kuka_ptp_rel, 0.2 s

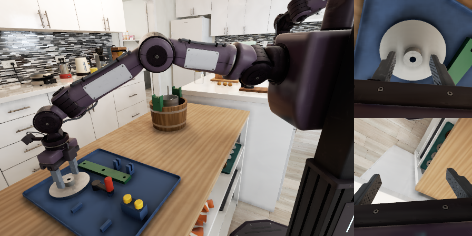R joints 165 13 -130 116 -39 58 -166, 373 -36 297, 0 0 -100, 0 100 0, 110. L joints 32 107 -112 45 -19 57 -35, 1 836 41, 0 0 -100, 98 -21 0, 56. Torso joints 684. Base. Camera -503 495 440, 92 -4 -38, -6 -100 -3

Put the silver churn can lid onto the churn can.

L: PTP_REL {A1 2.19, A2 -1.51, A3 -2.72, A4 -1.39, A5 0.88, A6 0.18, A7 0.73}
L: GRIP(16.4)
